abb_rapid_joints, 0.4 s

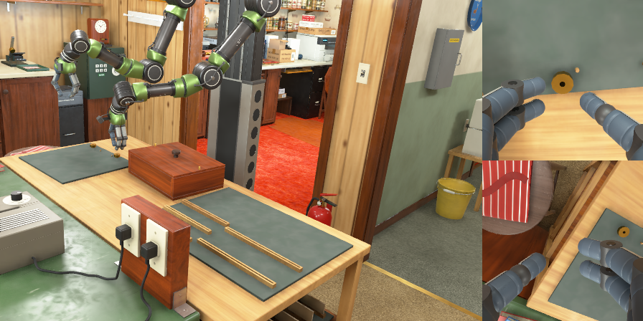R joints 19 17 101 -27 -88 -141, 555 -434 219, 0 1 -100, -44 90 0, 30, tips 0 -24 145, 12 22 146, -12 23 146. L joints -30 31 53 40 -78 96, 551 -125 64, 0 0 -100, -30 -95 0, 31, tips 0 25 146, 12 -24 147, -12 -23 147. Torso joints 780. Base. Camera 1782 1246 675, -80 -50 -34, -55 83 9
T_ROB_R: MoveAbsJ [18.7,17.0,101.4,-27.0,-88.1,-141.0], vmax, fine, tool0;
T_ROB_R: g_MoveTo 29.6;
T_ROB_R: Set_thumb [0.0,-24.1,145.4];
T_ROB_R: Set_index [11.5,22.5,146.4];
T_ROB_R: Set_middle [-11.5,22.7,146.3];
T_ROB_L: MoveAbsJ [-29.5,30.9,53.5,39.9,-77.9,95.6], vmax, fine, tool0;
T_ROB_L: g_MoveTo 31.4;
T_ROB_L: Set_thumb [0.0,24.8,145.7];
T_ROB_L: Set_index [11.5,-23.9,146.6];
T_ROB_L: Set_middle [-11.5,-23.5,147.1];
Set_torso [780.0];
Set_base [0.0,0.0,0.0];

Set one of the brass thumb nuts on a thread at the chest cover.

T_ROB_R: MoveAbsJ [18.4,17.0,101.4,-27.1,-88.2,-140.7], vmax, fine, tool0;
T_ROB_R: g_MoveTo 30.1;
T_ROB_R: Set_thumb [0.0,-24.4,145.5];
T_ROB_R: Set_index [11.5,21.9,146.3];
T_ROB_R: Set_middle [-11.5,22.2,146.2];
T_ROB_L: MoveAbsJ [-29.4,30.8,53.8,39.9,-78.1,95.5], vmax, fine, tool0;
T_ROB_L: g_MoveTo 31.6;
T_ROB_L: Set_thumb [0.0,24.8,145.6];
T_ROB_L: Set_index [11.5,-24.0,146.5];
T_ROB_L: Set_middle [-11.5,-22.7,147.0];
Set_base [0.0,0.1,0.0];
